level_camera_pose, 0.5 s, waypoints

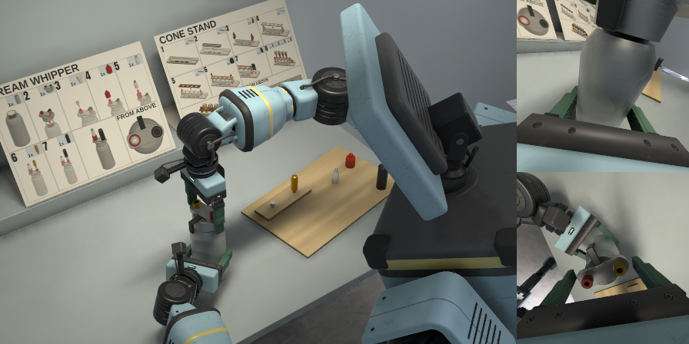R -133 1036 1120, -1 100 -1, -56 0 83, 101. L -130 1160 1127, 31 23 92, 95 0 -32, 76. Base. Camera 1227, -1 64 77, 100 2 0
R467759530499600499444500583101 L467790532531523592595500468076 B500500500

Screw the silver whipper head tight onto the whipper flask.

R467759530499600499418500558060 L468790532531523592595500468067
